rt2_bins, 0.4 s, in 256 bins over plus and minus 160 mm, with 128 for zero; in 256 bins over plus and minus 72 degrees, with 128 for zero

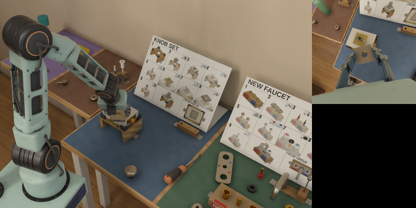R 434 -34 970, 46 18 -87, 36 -93 0, 61. Base. Camera -475 -615 1963, 68 31 -66, 42 -91 1

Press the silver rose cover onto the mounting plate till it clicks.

0 155 141 133 128 128 97 160 128 128 128
